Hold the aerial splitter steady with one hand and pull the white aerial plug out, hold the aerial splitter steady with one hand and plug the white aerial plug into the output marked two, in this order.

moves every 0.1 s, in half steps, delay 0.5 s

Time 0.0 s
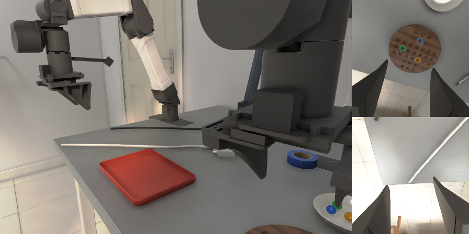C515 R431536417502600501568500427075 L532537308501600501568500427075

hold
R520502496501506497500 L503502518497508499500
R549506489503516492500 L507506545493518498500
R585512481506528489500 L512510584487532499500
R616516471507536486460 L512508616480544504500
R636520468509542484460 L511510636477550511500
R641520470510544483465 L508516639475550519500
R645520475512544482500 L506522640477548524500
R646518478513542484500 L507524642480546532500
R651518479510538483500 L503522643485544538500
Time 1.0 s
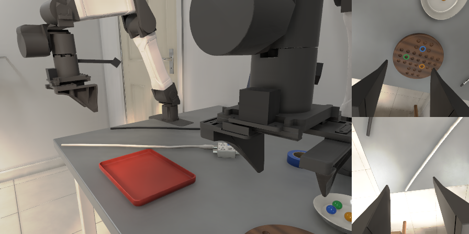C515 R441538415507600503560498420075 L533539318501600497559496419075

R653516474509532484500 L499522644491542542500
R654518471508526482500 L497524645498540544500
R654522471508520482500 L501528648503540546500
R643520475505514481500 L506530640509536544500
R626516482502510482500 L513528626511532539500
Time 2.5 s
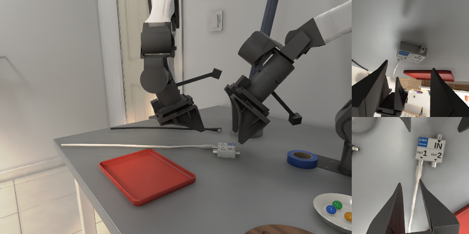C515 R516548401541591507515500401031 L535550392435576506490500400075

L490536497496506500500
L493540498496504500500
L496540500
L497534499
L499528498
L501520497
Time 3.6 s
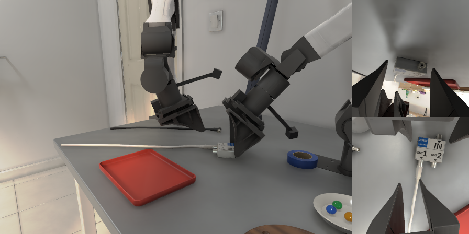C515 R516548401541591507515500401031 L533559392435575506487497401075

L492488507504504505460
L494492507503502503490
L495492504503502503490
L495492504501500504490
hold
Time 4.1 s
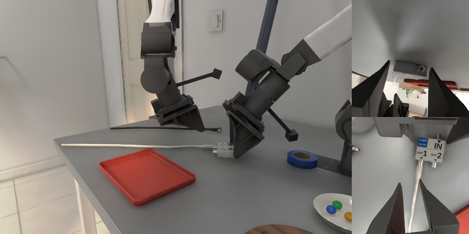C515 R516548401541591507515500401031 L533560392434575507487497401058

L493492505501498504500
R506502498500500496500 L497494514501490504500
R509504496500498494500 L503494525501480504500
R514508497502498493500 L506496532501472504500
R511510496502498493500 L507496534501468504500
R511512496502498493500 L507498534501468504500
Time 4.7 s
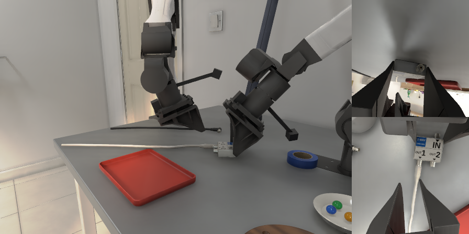C515 R516548401541591507515500401031 L533560392434575508485498401054

R511512496502498493500 L509500533501470502500
R510512494502498493500 L505500524501478502500
R510512494502496493500
R509508496
hold
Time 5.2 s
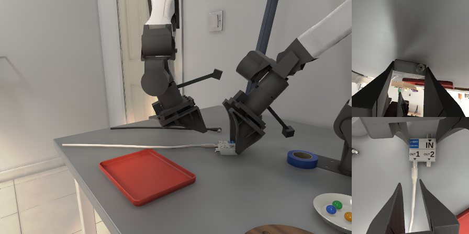C515 R517549400544589507516500401031 L535560396433575499499498400054

hold
hold
R504508499498504501500
R504516500497508503500
R506524504498510505500
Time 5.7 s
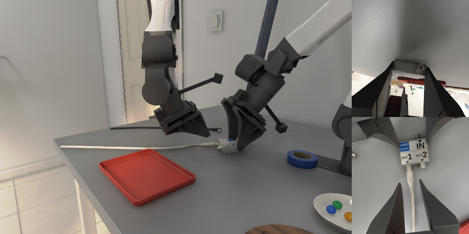C515 R519551399548587509517501401031 L536560400433574490513498401054

R504526505498508507500
R504526505500506504500
R503522503500504504500
R501518504
R501514502
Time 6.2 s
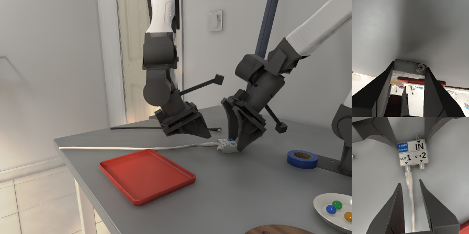C515 R520552399548587508515500401031 L536560400433574490513498401054

R501510502
hold
hold
R501508502 L529522486494502485500
R501514504503500501490 L557542471488504470500
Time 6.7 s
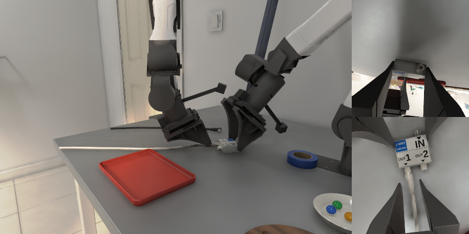C515 R520558400545589505511500401031 L536560400433574490513498401054

L586562455480506456500
L609576444476508445500
L611578439473506444500
R501506502503502501479 L611578439
hold
hold
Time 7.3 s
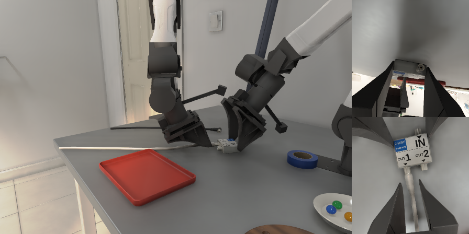C515 R521559400545589505511500401021 L537560400434574490513498401054

R501506502501500502500
hold
hold
hold
hold
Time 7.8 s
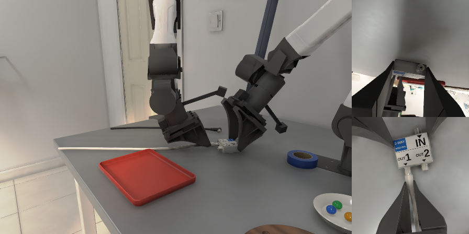C515 R520560400544590505510500400011 L538561400435576490512497401054

R477512490498504512500 L632584430473510433500
R455518479494506522500 L655590423469514422500
R437520471490508530500 L671596417468516414500
R419522463488512535500 L683596414468516407500
R399524456487514542500 L686598411
R394524454485516545500 L681592413
R440506479493508524500 L662590420470514419500
R513482510503494492500 L638586426471510432500
R535476518505488481500 L619584431474508439500
R517484510503492486500 L603578435475506448500
R501496502 L603582435475506448500
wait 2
R502506482500500496500
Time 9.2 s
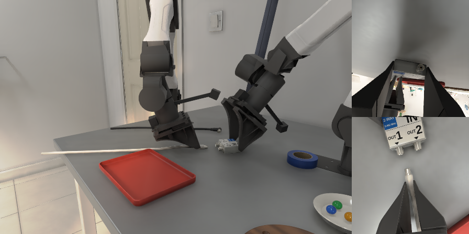C515 R514559399539592503507500400011 L538561400436576490512497401054

R506510467501500491500 L604580437
R514512460502500488500
R516510464501500491500
R512506471500500494500
R512504480498500494500
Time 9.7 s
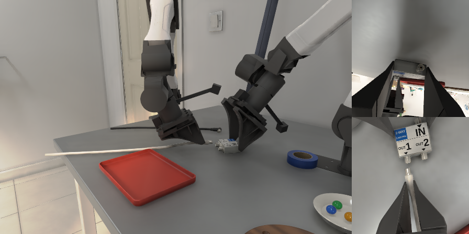C515 R516557400545589506511501401011 L538561400436576489513497401054

R510502487
hold
hold
hold
hold
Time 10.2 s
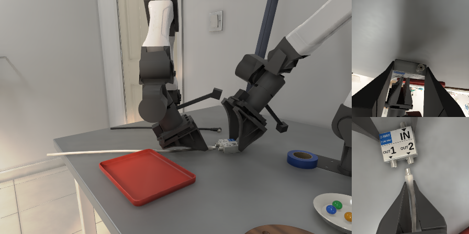C515 R518560394549587507510502401011 L538561400436576489513497401054

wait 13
R507496491497500497500
R510492487496500495500
R514492492497500493500
R517490495498500490500
hold
hold
hold
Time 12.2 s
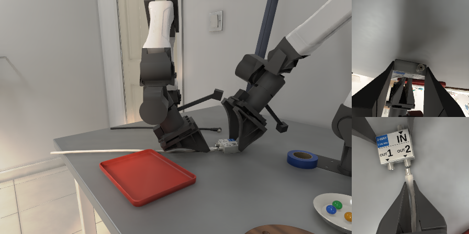C515 R519560393551586506510501401011 L538561400436576489513497401054

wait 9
R513496499499498496500
R511498500499498498500
R511500500
R511498500499498498500
hold
R510496498
R514494499 L600578439476506449500
R534486504502498488500 L587572442479506457500
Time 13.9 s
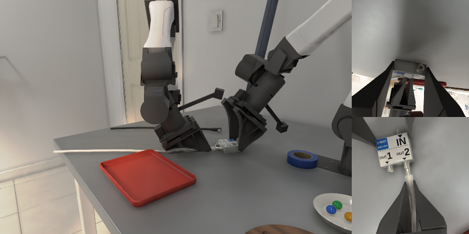C515 R520559393551586506510501401011 L538561400436576489513497401054

R556476512503496481500 L567562447480502465500
R578460518505494468500 L547556456481500475500
R601446527508490456500 L526544462485498484500
R618430533510486444500 L505534470489496494500
R631416538513486435500 L489526478492494501500
R632410540516488431500 L484520481493492505500
R632408540 L482518481
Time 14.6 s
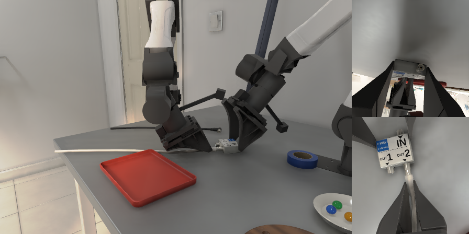C515 R521559393551586507510502401011 L537561400435575490513498401054

R615424534511490442500 L499530475490494497500
R596442524508492454500 L520540468489498487500
R570460513504494466500 L543554461484500476500
R542476503499496481500 L567566452480504465500
R513494495496498495500 L592578444477506453500
R487508488494500507500 L612588436473506442500
R474514484493502514500 L623590432471508438500
R465516482492504518500 L628588427472508436500
R465516482 L629588425
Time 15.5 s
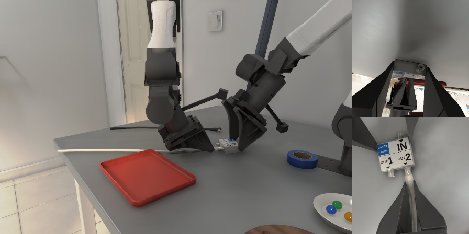C515 R522559394551586508511503401011 L537561400435575490513498401054

hold
L628586427472506436500
R470516484
hold
R470516484 L626586426473506438500
R475512486494502513500 L612574434476506445500
R483508490497502508500 L593560446480506454500
R491504493498500505500 L576554453483504462500
R497500497499500503522 L556544463486504471500
R499500496498500501500 L541534473489502478500
L529526480492502486500
L514516486497500493500
L503508490499500498521
L502506495500500500500
hold
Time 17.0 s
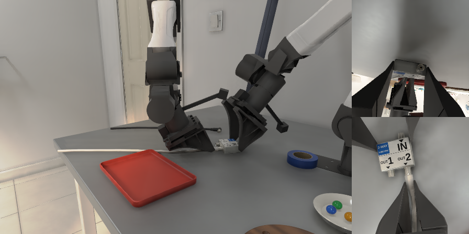C515 R522560393550586507510502401022 L537560400435575490513498401054

hold
R497500497
R496494495
R494486496 L504504494
R487468499 L504490494
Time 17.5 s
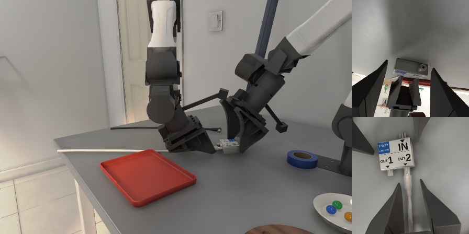C515 R522560393550586507510502401033 L536560400434574490513498401075

R475446503 L505470491
R464426508 L504438483
R458416508 L497410477
R459424510 L499404475
R467440509 L502420478
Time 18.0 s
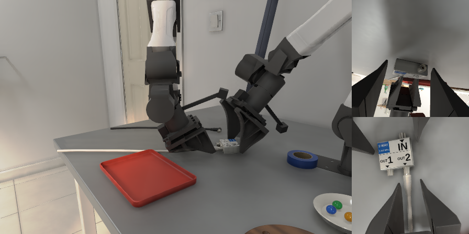C515 R521559393550586507510502401033 L536560399434574490513498401075

R479462506 L507450484
R488480503
hold
hold
hold
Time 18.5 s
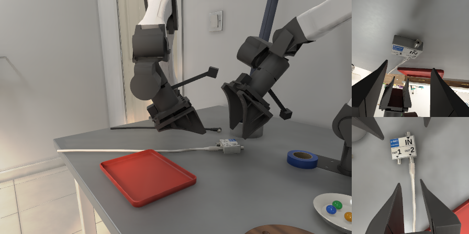C515 R514545394550586506510502400033 L537547396434575490513498401075

hold
hold
hold
hold
hold
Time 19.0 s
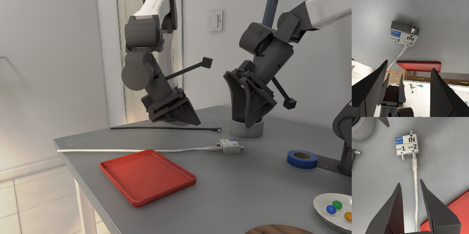C515 R512541395550586507510502401033 L538542394434575489513497401075

hold
hold
hold
hold
hold
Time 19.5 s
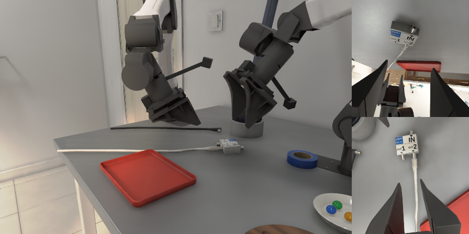C515 R512541395550586507510502401033 L538542394434575489513497401075

done
